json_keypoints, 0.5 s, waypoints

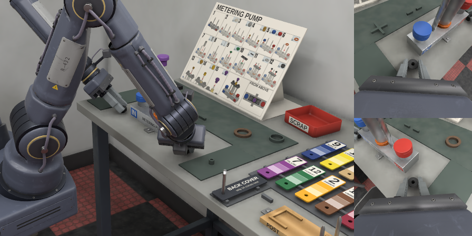R 399 -327 16, 56 43 -71, 61 -80 0, 26. L 443 -11 15, 43 -56 -71, -79 -61 0, 26. Base. Camera -420 -1111 620, 64 64 -42, 71 -70 3
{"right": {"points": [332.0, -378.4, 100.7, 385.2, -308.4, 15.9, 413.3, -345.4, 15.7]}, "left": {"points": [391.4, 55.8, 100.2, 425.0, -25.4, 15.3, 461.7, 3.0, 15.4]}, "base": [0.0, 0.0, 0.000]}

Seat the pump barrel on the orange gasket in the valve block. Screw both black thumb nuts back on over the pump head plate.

{"right": {"points": [333.8, -378.2, 122.8, 388.4, -310.3, 37.8, 412.9, -342.3, 37.6]}, "left": {"points": [393.5, 55.4, 122.7, 428.7, -24.1, 37.6, 460.8, 0.3, 37.7]}, "base": [0.1, -0.1, 0.000]}
